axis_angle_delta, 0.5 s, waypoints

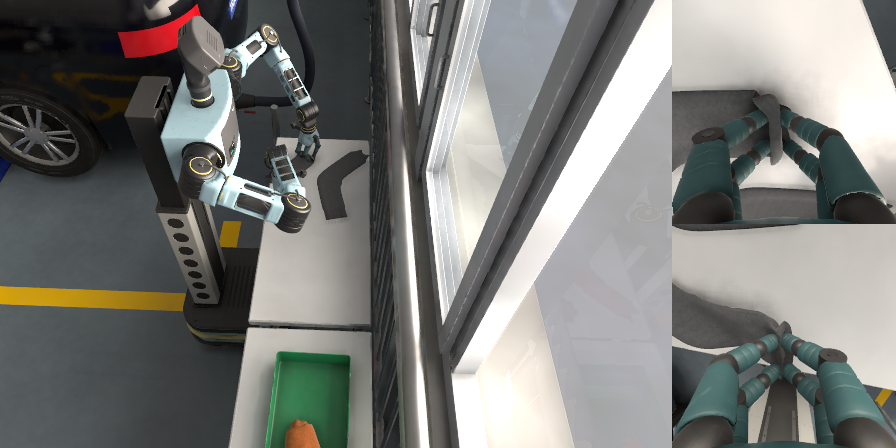R 254 41 84, 2 7 -100, 20 -98 -6, 0, tips 18 -12 131, 19 3 132, -19 5 132, -19 -11 131. L 327 337 16, 0 0 -100, 61 79 0, 8, tips 18 1 131, 19 -23 131, -19 -21 131, -19 6 131. Base. Camera 459 -1157 1462, 0 62 -79, 100 3 2

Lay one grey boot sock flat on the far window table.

right position: 0.0 0.1 -0.1; gripper: 0.0; thumb: 0.0 1.6 -0.8; index: 0.0 -2.5 -1.6; middle: 0.0 -2.4 -1.5; ring: 0.0 2.4 -1.3
left position: 1.6 0.0 6.1; rotation: -0.91 0.29 -0.31 3.3; gripper: 0.0; thumb: 0.0 -1.2 -0.6; index: 0.0 1.7 -0.5; middle: 0.0 1.7 -0.6; ring: 0.0 -1.8 -0.9
base: 0.0 0.0 0.0
